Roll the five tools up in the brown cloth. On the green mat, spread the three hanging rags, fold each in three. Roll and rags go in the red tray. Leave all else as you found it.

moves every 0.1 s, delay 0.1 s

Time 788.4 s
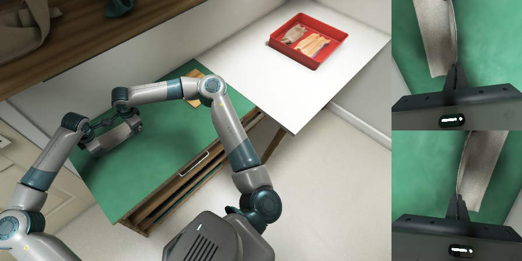C559 R430724390495600505433493574004e518653392 L396724361496600505567507426006e379666275

hold
R499500501 L499500500
R499498501 L499498501500500500490
R499496501 L498496501
R500493500 L499493500
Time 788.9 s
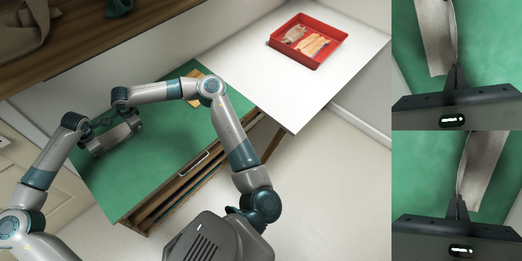C559 R430724390496600505433493574004e518653392 L396724361496600505567506426003e379666276

R500490500 L500491500
R500488500 L500489500
R499486501501500501500 L499487500501500501500
R498484501 L498484501
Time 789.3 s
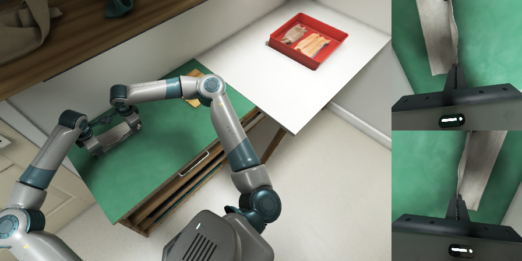C559 R429722390495600505433493574003e518652391 L395722362496600505567506426003e379664276

R497482503502500502500 L497481503502500502500
R497480504503500502500 L496479504502500502500
R496478505503500503500 L496478505503500503500
R496478505503500503500e499489496 L496479504503500503500
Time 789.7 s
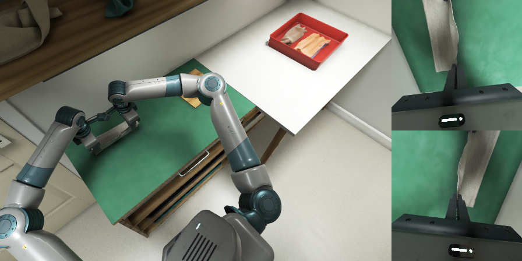C559 R428716392493600507433490573003e518650391 L394716363494600507567509426003e380661276

R496481504 L496482503
R497486502502500501500 L497485502502500502500
R499491501 L498491501
hold
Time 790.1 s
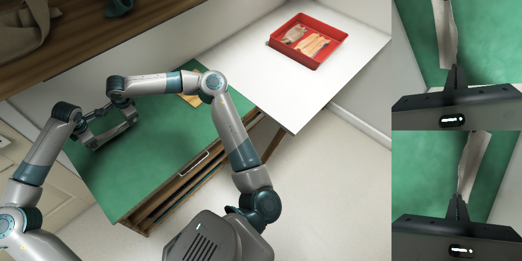C559 R427710393491599510433487573003e518646390 L393710364492599510567513427003e381658276

hold
hold
hold
R499494501501500501500 L499494500
R496489502 L497489502
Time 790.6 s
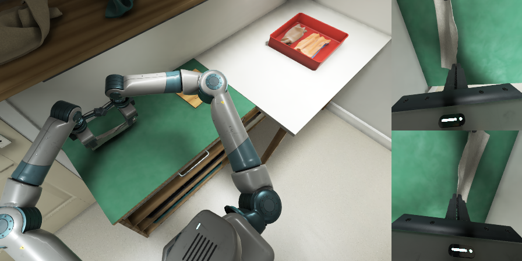C559 R427709393491599510433486573003e518645389 L392709365491599510567514427003e381658276

R493481505501501501500 L495481503501500501500
R491476506501501501500 L493476504501500502500e508486505
R491472506502501501500 L492472505502501502500e508484504
R491470506502500502500 L493470505502501502500
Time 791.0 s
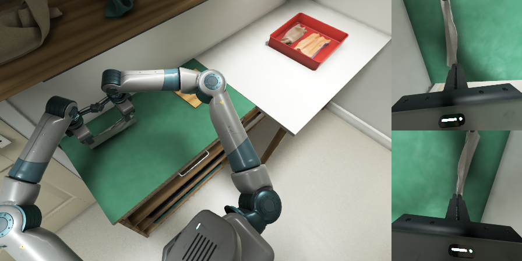C559 R424703395490599511434485574003e517644388 L390703366490599511566515427003e382655276

R492468504502500502500 L493469503502500502500
R493468503502500502500 L493468501502500502500
R494466500503500502500e492485489 L494466499502500502500
R495464498503500502500e493483488 L496465497502500502500
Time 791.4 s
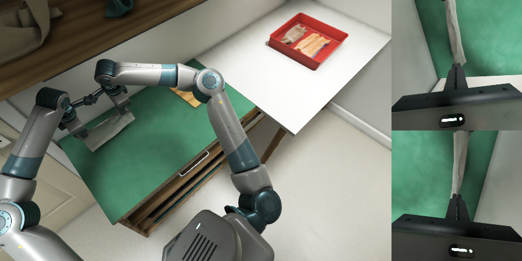C559 R421692397488598513434482573003e514640385 L388692367488598513566518427003e385649277

R496463496503500502500e493482487 L496464496502500502500
R497465495 L497465496502500502500
R497470496502501502500 L497470496502500502500
R498477497 L498477497
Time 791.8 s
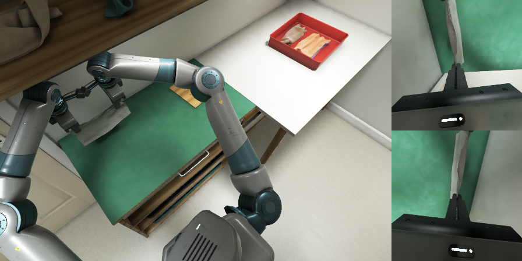C559 R420680396486598516435479573003e513633381 L386680366486598515565521427003e387643276

R499486498 L499486498
L500493499
L500497499
hold
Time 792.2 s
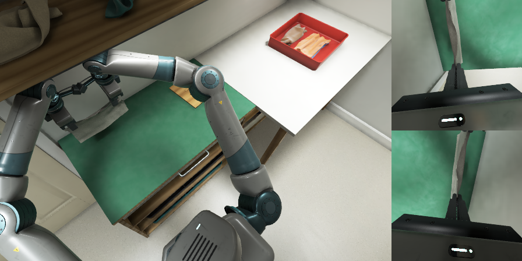C559 R419676396485597517436477573003e512631379 L386676366485598516565522427003e388640276

hold
hold
hold
hold
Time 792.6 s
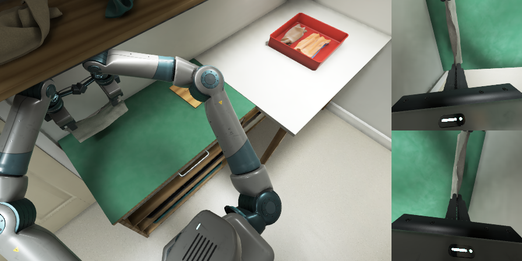C559 R419676396485597517436477573003e512631379 L386676366485598516565522427003e388640276

hold
hold
hold
B498496500
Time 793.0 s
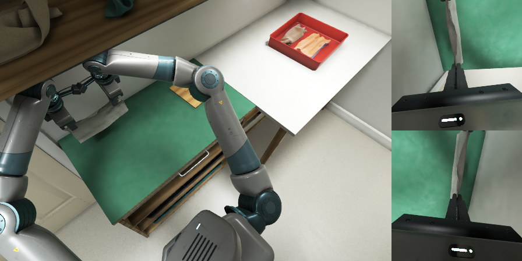C559 R419676396485597517436477573003e512631379 L386676366485598516565522427003e388640276

B495489501
B491482501
B487475501
B484469502
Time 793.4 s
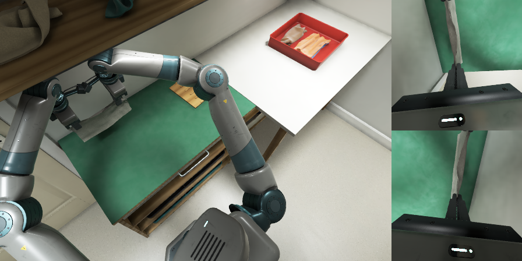C559 R424676397485597517435477573003e516631380 L391676367486598516565522428003e393640277

B482463502
B479457502
B476452503
B474448503
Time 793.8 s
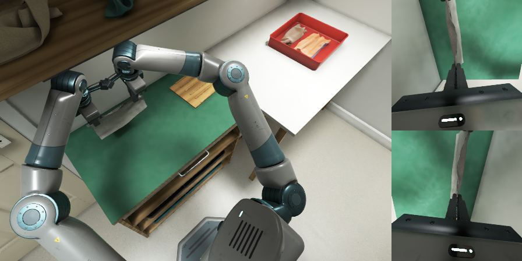C559 R442676401485597517435477572003e533630385 L409676371485598516566522428003e410640281

B472444503
B471441503
B470439503
B469438503
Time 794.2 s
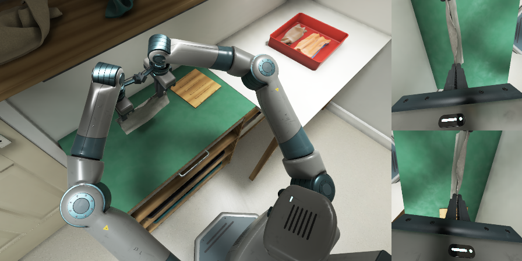C559 R468676408484597517434477572003e558631392 L435676378485598516566522429003e436640287

B469437503
B469437503
B469438503
B470440503
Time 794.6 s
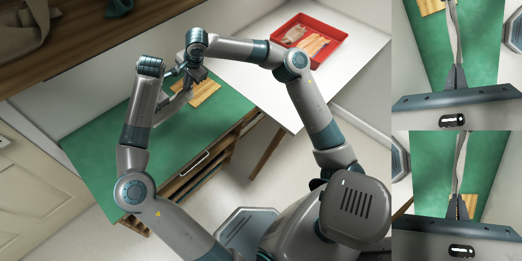C559 R496676416484597516434477571003e586631401 L464676386485598516567522429003e465640295

B472443503
B473447503
B475451503
B478455503
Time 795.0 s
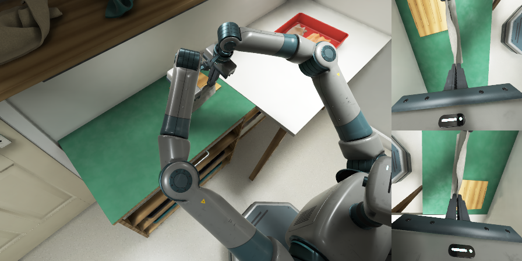C559 R521676423484597516433477571003e612631409 L489676393485598515568522430003e492640302

B480460502
B483466502
B486472502
B490479501
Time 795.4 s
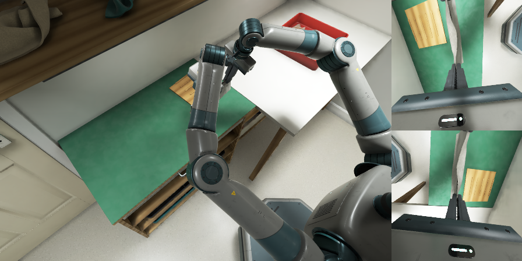C559 R538676428484597516432477570003e630631415 L506675397484598515568522430003e511640307

B493486500
B497493500
B499497500
B500495500
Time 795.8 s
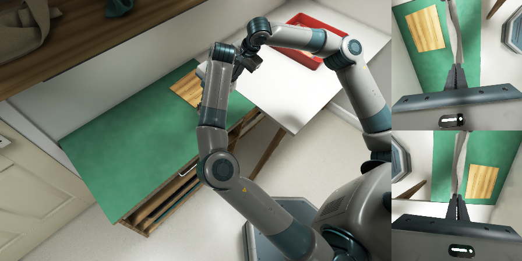C559 R544676430484597516432477570003e637631418 L512676399484598515568522430003e518640309

B500489501
B500482501
L504498501500500501500 B500476500
B499471500
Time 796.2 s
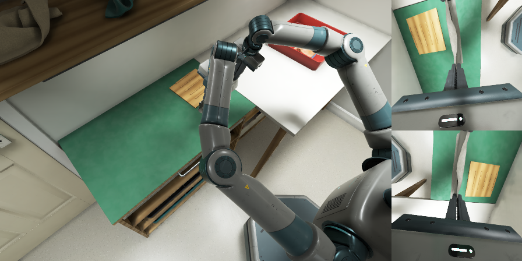C559 R547676433484597516432477570003e640631421 L515676402485598516569522431003e521640312

B499466500
L501499499 B500461500
B500456500
B500452500
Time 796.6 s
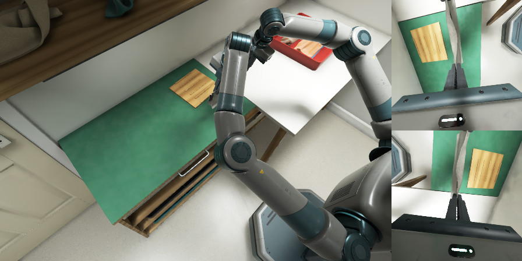C559 R559676444484597516432477570003e651631431 L527675413484597516568522431003e532640322

B499448500
B499444501
B499440501
B500437500
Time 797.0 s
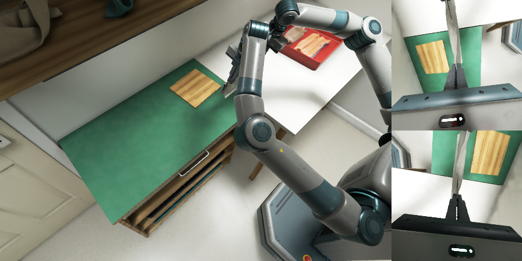C559 R575676461484597516432477570003e667631447 L544676429484598516569522431003e548640337

B500434500
B499432500
B499430500
B499428500
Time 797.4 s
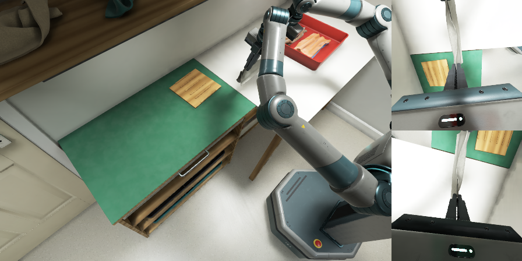C559 R597676482484597516432477570003e687631467 L565676450484598515569522431003e569640357

B500427501
B500427501
B499428500
B499428500
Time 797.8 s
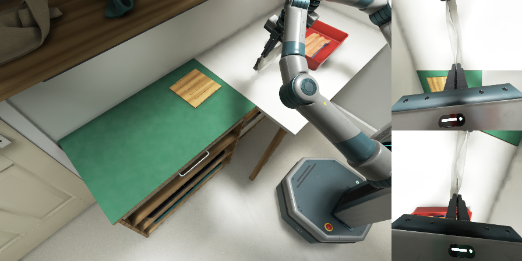C559 R619676504484597516432477570003e710631489 L588676473484598515569522431003e592640380

B499429500
B499430500
B499432500
B500434501
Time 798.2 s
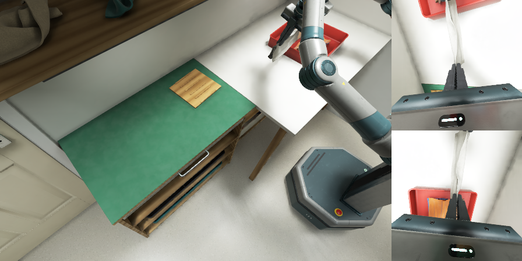C559 R642676526484597516432477570003e733631511 L610676494484598515569522431003e614640402

B500436501
B499440500
B499444500
B500447500
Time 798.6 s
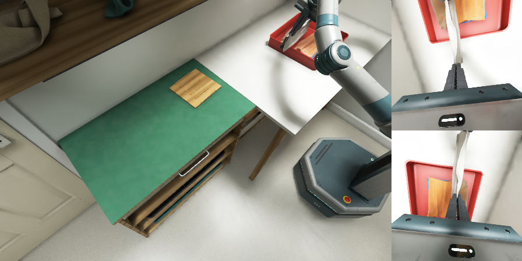C559 R662676545484597516432477570003e753631531 L630676514484598515569522431003e635640421

B500451500
B499456500
B499461500
B500466501
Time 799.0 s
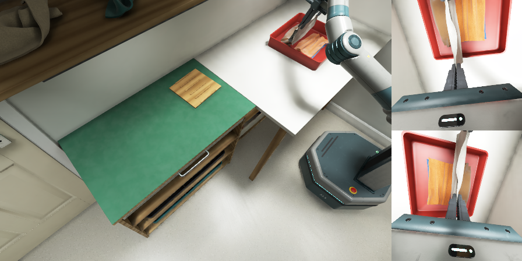C559 R677676560484597516432477570003e769631546 L645676528484598515569522431003e650640436

B500471501
B500476500
B500482500
B500488500
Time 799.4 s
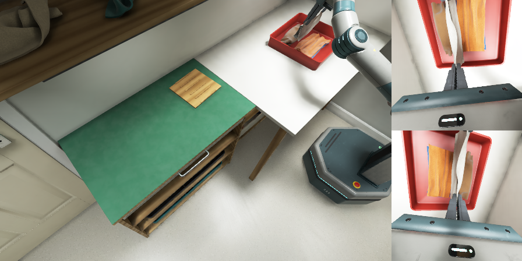C559 R685676568484597516432477569003e778631555 L653676537484598515569522431003e660640445

B500494500
hold
hold
hold
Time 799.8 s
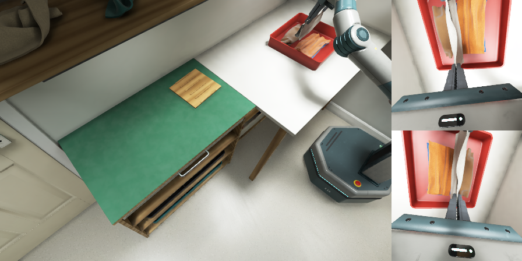C559 R686676569484597516432477569003e780631558 L655676538484598515569522431003e662640448

hold
hold
hold
hold
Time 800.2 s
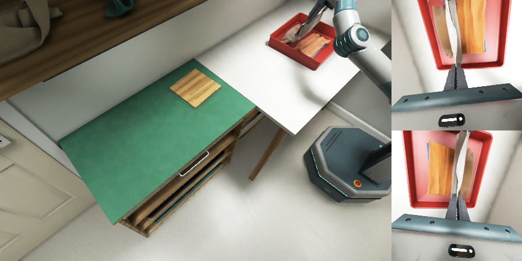C559 R686676569484597516432477569003e780631558 L655676538484598515569522431003e662640448

hold
R501503501 L501503501
R502508504 L501508503
R502515507 L502515507501500501500
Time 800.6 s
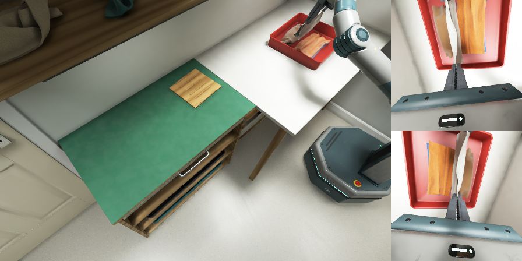C559 R686676569484597516432477569003e780631558 L655676538484598516569522431003e662640448

R503520510 L502520510
R503523511501500501500 L503523511
R503524511 L503524511501500501500
R502522509 L502523509
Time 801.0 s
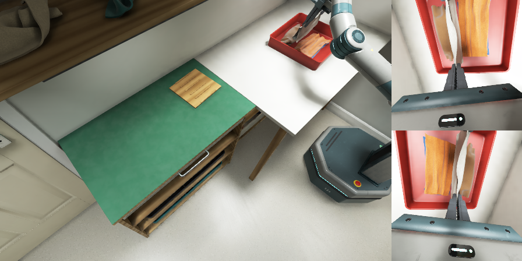C559 R687683573483597517432476569003e781634561 L655683542483597516569523431003e661644450

R502521507501500501500 L502521507502501501500
R500519504e502509505 L501519505502501501500
R500517502502500501500 L500517502502500501500
R500516501502500502500 L500516500502500501500
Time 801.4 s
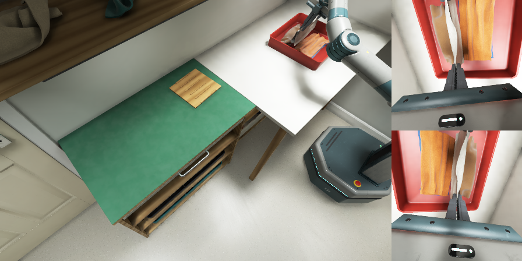C559 R687691576482597518432475569003e783638564 L656691544482597518568525431003e660648451

R501515499 L500515499502500502500
R503514497502500502500 L503514497502500502500e494507495
R506512494502500502500 L506512494502500502500
R508509492502500502500 L508509491502500502500
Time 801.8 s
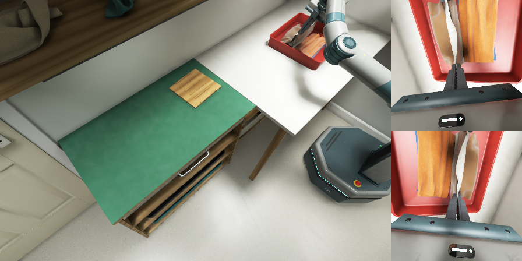C559 R688697576481596520433472568003e785640566 L656697544480596520567528432003e658652449

R510507490502500502500 L510508489502500502500
R511507489503500503500 L510508489503500502500
R511509488503500503500 L510509489503500503500
R511509489503500503500 L510509489503500503500
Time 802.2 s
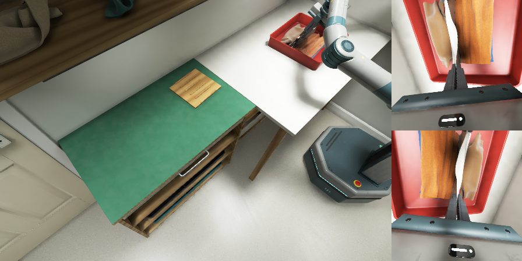C559 R691700572477595523434468568003e789641568 L659700541478595523567532433003e655653445

R511510489503500503500 L511510489503500503500
R511510489503500503500 L511510489504500503500
R511510489503499503500 L511510488504500503500
R511510489503499503500e510501504 L511510488503500504500
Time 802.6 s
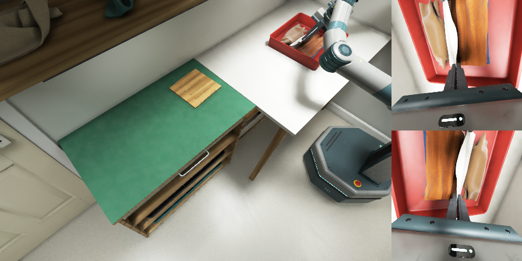C559 R694704569474593526435463566003e794642570 L663703538474593527565537434003e652654441

R511510489503500504500 L511510488503500503500
R511510489503500504500 L511510489503500503500
R511510489504500503500 L510510489503500503500
R511510489504500503500 L510510489503500504500
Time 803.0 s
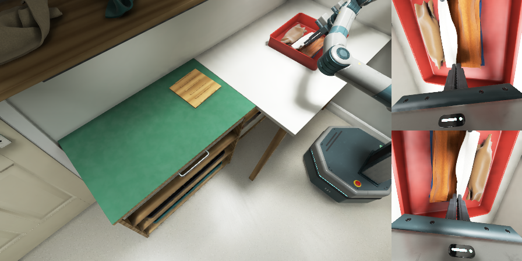C559 R698707565470590530436457564003e798642572 L666707534470591530564543436003e650656438

R510510489503500503500 L510509489503500503500
R509508490502500502500 L509508490503500503500e497502495
R508507491 L508507492
R507506492501500501500 L507506492
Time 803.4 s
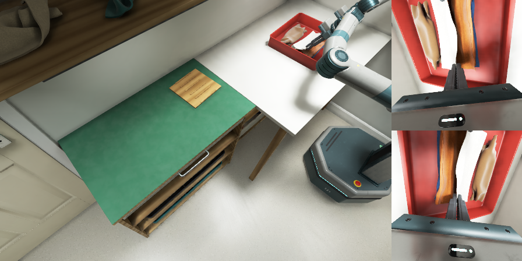C559 R701711562467588533438453563003e801643573 L669711531467588534562547437003e648658436

R507506493501500501500 L507505493
R507505493501500501500 L507505493501500501500
R507505493501500501500 L506505493
R507505493 L506505493501500501500
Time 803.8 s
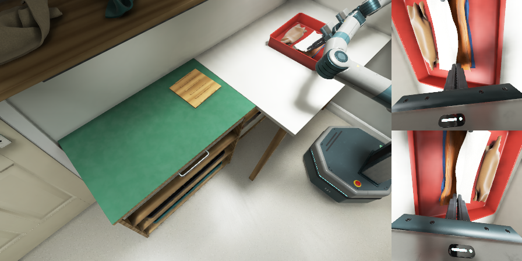C559 R703713560466588534439452562003e802643573 L672713528466588534562548438003e648658435

R507505493501500501500 L506505493501500501500
R506504494 L506505494
R504503496 L505504495
R503502497
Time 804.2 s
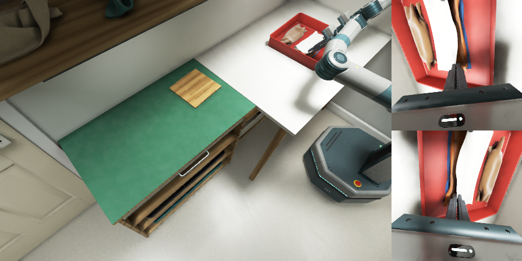C559 R705715558465587535439450562003e803644574 L673715526465587535561549438003e647659434

hold
hold
R501499499501500500500
hold
hold
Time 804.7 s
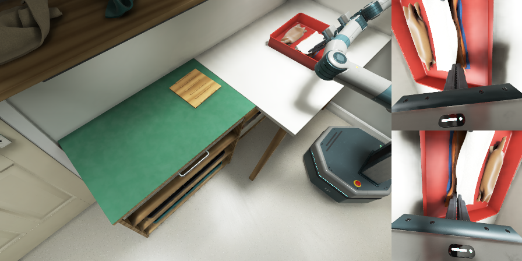C559 R706716557465587535439450562003e803644574 L674715526465587535561549438003e647659434

L501499499501500501500
hold
hold
hold
